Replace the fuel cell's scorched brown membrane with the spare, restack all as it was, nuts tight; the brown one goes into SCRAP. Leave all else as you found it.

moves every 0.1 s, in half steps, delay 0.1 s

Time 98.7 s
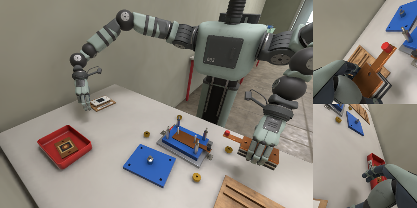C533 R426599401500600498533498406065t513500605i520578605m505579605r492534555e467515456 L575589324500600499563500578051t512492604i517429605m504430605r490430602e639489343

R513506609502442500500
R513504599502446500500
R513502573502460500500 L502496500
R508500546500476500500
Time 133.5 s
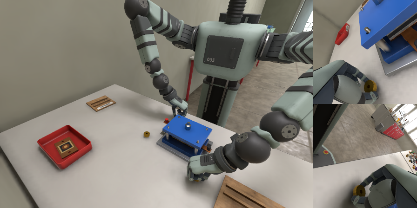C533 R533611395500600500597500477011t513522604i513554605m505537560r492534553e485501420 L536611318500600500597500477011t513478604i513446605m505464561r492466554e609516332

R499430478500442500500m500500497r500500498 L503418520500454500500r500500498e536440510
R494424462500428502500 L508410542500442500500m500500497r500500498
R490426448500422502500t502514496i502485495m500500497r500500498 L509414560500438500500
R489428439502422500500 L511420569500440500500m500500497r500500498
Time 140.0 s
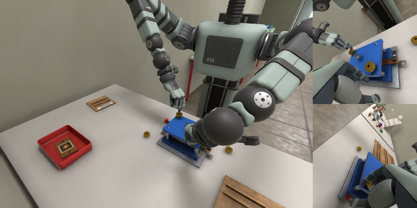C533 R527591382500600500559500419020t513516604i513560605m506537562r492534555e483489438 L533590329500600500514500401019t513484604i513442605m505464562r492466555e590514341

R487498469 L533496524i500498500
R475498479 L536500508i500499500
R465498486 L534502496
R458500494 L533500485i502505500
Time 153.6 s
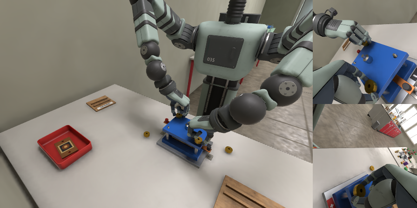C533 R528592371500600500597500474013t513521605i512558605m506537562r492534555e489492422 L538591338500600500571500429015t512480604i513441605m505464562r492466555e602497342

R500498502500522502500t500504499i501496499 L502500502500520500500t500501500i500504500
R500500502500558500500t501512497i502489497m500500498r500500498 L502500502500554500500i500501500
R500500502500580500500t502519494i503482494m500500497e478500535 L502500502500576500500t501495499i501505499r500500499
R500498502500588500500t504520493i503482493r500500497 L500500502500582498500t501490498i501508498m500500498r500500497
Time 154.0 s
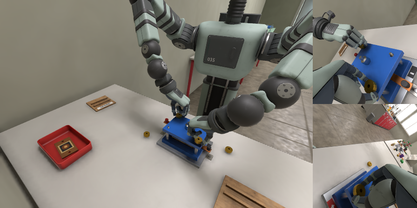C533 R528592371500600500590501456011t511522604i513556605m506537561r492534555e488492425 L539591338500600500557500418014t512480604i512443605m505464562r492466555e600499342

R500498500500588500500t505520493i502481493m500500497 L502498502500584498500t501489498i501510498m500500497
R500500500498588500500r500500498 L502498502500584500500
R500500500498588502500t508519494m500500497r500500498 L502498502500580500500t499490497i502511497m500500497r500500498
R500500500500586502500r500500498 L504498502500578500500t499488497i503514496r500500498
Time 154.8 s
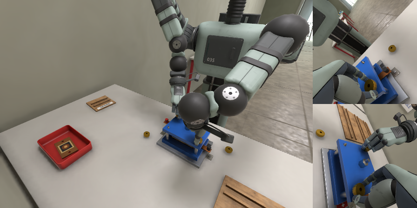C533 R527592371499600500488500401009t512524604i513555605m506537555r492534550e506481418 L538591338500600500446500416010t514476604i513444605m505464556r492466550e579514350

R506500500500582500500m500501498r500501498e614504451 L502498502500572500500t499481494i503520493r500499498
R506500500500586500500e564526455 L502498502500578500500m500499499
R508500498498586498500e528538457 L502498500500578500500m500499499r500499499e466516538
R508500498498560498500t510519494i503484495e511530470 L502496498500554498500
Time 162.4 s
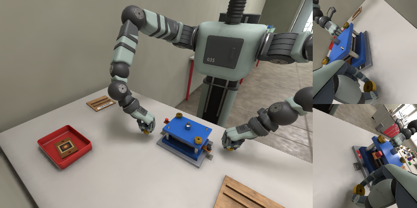C533 R496606365500600500598500483010t513524604i513556605m505537559r492534552e482509419 L573607346501600500599499488011t513478604i513446605m506463558r492466552e651514334

R561418475500464500500 L467440513500430500500m500500497r500500498
R559428473500466500500m500500498r500500498 L459444514500432500500
R551438474500470500500 L457450514500438500500m500500498r500500498e377414524
R545448478500472500500m500500498r500501498 L459452516500442500500
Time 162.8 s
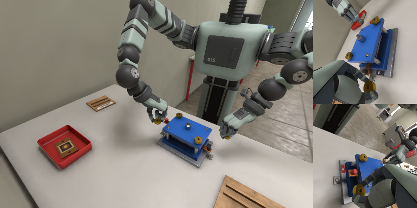C533 R507589360499600500600501509010t513524604i513556605m505537556r492534550e491500414 L567594348501600500594500535011t513478604i513446605m506463555r492466550e640500336

R539470486500474500500 L461450516498440502500m500499498r500499498
R533488489500474500500 L461450516498438502500
R520508493500478500500m500501499r500501499 L461456514500438500500
R510522496500484500500 L463466512500436500500
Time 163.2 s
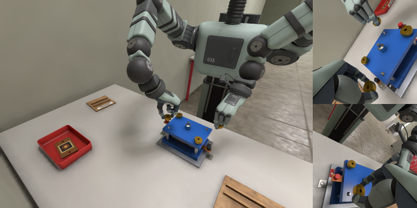C533 R515582355499600499596501528010t513524604i513556605m505537554r492535548e498498409 L558584351500600499571501571011t513478604i513446605m506462553r492465548e611481351

R504522498500492498500 L473486511500438502500r500499499
R502510500 L484504507500444502500e428510545
R502502502500500500500 L492516504500458502500e443522521
R502498502 L498522502500472500500
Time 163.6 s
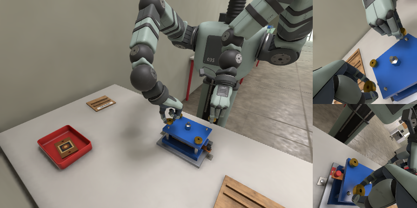C533 R516586355500600500593500536010t513524604i513556605m505538553r492535548e500501406 L552581353500600500534500594011t513478604i513446605m506462553r492464547e593477368

L502516502500484500500
L502506502
hold
hold
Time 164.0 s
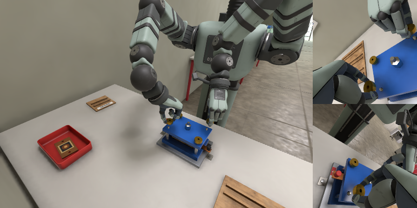C533 R516586355500600500593500536010t513524604i513556605m505538553r492535548e500501406 L551584354500600500520500598011t513478604i513446605m506462553r492464547e587479369

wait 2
L502500502
L504500502
hold
L502498500
hold
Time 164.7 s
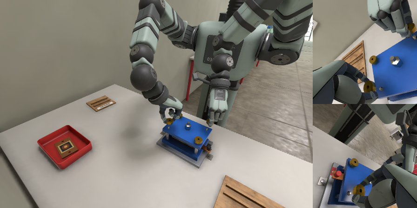C533 R516586355500600500593500535010t513524604i513556605m505538553r492535548e500501406 L552585354500600500520500598011t513478604i513446605m506462553r492464547e587480369

Ri501486496r500501499 Li502515495
R498504504t502518494i502482494 L496504506t502481494i503519493
R494512506 L489512512t502480494
R496516506t502519494i503481494 L489516512i504520493
R500514502 L496516504
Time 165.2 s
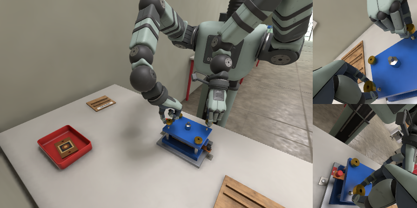C533 R516587355500600500593500536010t513524604i512556605m505538553r492536547e500501405 L550586354500600500520500598011t513477604i513446605m506462553r492464547e585481370

R504512500 L504514498
R508508498 L506510496
R508506500 L504508496
R508506500 L504506496t504480493
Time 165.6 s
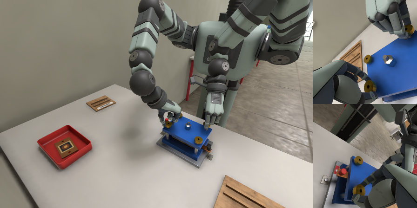C533 R516590355500600500593500535010t513524604i512556605m505538553r492536547e500503404 L550589354500600500520500598011t511477604i516446606m506462553r492464547e583483369

R504506500 L502504500
R504504500 L502504502
R502504500500528500500 L502504502500528500500t506480493
R502504500500566500500t499520493e452494542 L500502502500566500500
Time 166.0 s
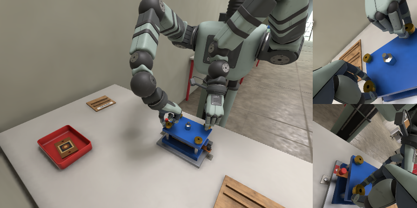C533 R516591355500600500594500535010t514523604i513555605m505538553r492536547e500504404 L550590354500600500520500598010t511477604i516446606m506462553r492464547e582484369

R502504500500584500500 L500500504500584500500
R500504500498582500500 L500502504502582500500
R500502500498578500500 L502502504502578500500t505480493i500520492
R500504500500578500500 L502502506502576500500
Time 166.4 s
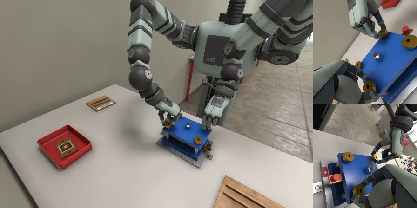C533 R516591355500600500599500484010t513523604i513555605m505538553r492536547e490501414 L550590354500600499566500575011t512477604i516446606m506462553r492464547e596483357

R500504500500578500500 L502504506502578500500
R500504500498584500500e474496539 L502502506502584500500e603542443
R500504500498590500500 L502502504502590500500
R498500502498566498500 L502502506502596500500
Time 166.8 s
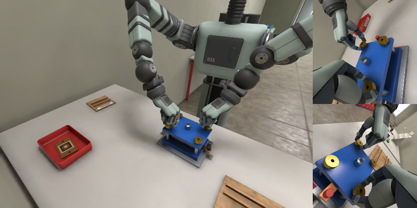C533 R516591355499600500574501433010t513523604i513554605m505538553r492536547e484498424 L550590354500600499596500527011t515477604i513446605m506462552r492464547e619490342

R498498502500530500500 L504502504504598500500
R498496500 L504502504502598500500
R498494500500502500500 L504502504502596500500
R498492502 L504500504500568500500t500480494
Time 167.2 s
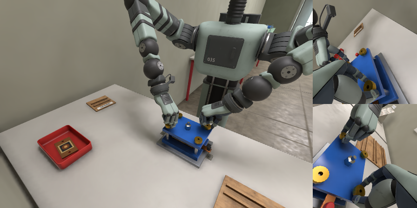C533 R516590355499600500552501414010t512523604i513554605m505538553r492536547e484496426 L550590354499600500591501459011t516477604i513446605m506462552r492464547e626496338

L504498504500530498500
L504494504
R500494500 L502492504
L502492504
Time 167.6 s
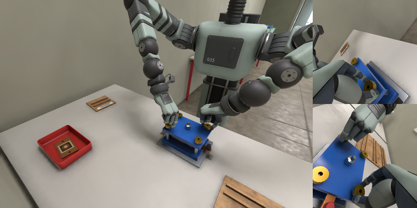C533 R516590355500600500551500414010t512523604i512555605m505538553r492536547e483496427 L551590354499600500575501433011t516477604i513446605m506462552r492464547e622496338

Lt499480493
hold
hold
R498496500t502513496i502488496 Lt500487496i502513496
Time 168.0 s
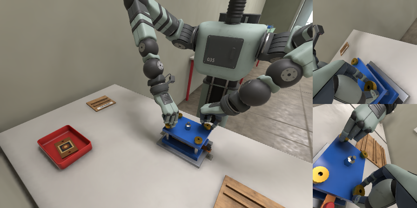C533 R516590355500600500551500414010t512523604i513555605m505538553r492536547e484496427 L551590354500600500575500433011t515477605i513446605m506462552r492464547e622495338

Rt500503499i500497499 L502496502t500497499i500503499
Rt500499500i500501500 Lt501500500i500499500
L502494502t501500500
R500498502t499500500i500501500 L500498500500502500500t500501500
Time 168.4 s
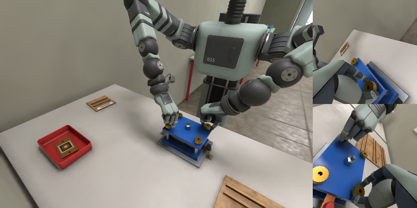C533 R516590355500600500551500414012t512522604i512556605m505538553r492536547e483496427 L551589354500600500575500433013t515478605i512444606m506462552r492464547e622495338

R502502506t500499500 L500504496t500501500i500499500
R495502518t500497500i500503500 L511504488t500504500i500497500
R487502525t500495500i500505500m500499503r500499503 L523502483t499506500i500493500m500501504r500501503
R477500523i500504499m500499506r500498505 L531500489t499504500i501495499m500502506r500502505
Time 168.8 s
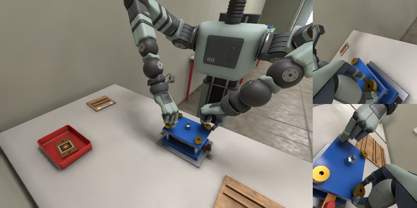C533 R516590356500600500551500414016t512520604i512560606m505538553r492536547e483496428 L551589353499600500574501433016t515480605i512440606m506462552r492464547e622496338

R469500519i501498499m500499506r500498506 L536500498t498502500m500501507r500502506
R463500528t501499500i501492499m500500505r500499505 L541502488t498500500i501508499m500500505r500501505
R472500543i502486499m500500504r500499504 L539500472i501513499m500500504r500500504
R504502552i503483499 L516500455i500517499
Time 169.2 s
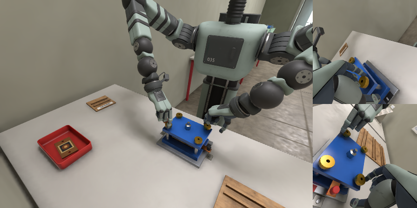C533 R509590360499600499551500414026t512516604i511575605m505536560r492534553e480496433 L558590351499600501574501432028t513484605i514424605m506464560r492466553e628495338

R534500540i502490500 L484498447i499517499
R550502508i500499501 L457502470i499506500
R551500482i499503501 L446502500i499499501
R529500469 L465500526i499496501
